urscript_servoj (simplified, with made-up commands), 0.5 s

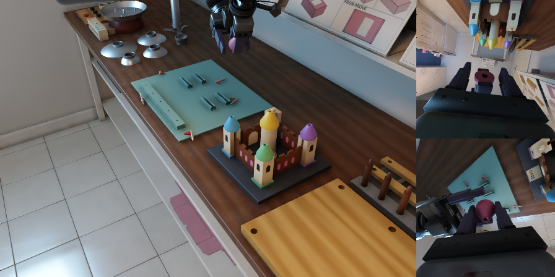R joints 74 -3 -100 96 -57 -18 2, 306 198 289, -3 42 -91, -3 -91 -42, 42. L joints 46 79 -97 112 -13 34 31, 306 210 272, 7 -91 -42, 100 7 1, 64. Torso joints 705. Base. Camera 67 -816 748, 11 78 -61, 98 -17 -4
right: servoj([1.2873, -0.0459, -1.7403, 1.6783, -0.9938, -0.3110, 0.0413])
right: rq_move(141)
left: servoj([0.8023, 1.3708, -1.6870, 1.9623, -0.2308, 0.5854, 0.5354])
left: rq_move(82)
set_torso([0.705])
set_base([0.000, 0.000, 0.0000])

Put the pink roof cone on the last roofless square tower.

right: servoj([1.3597, 0.0133, -1.7723, 1.6600, -1.1008, -0.2222, 0.0322])
right: rq_move(153)
left: servoj([0.8029, 1.3725, -1.6868, 1.9633, -0.2319, 0.5857, 0.5353])
set_base([0.000, 0.000, 0.0001])
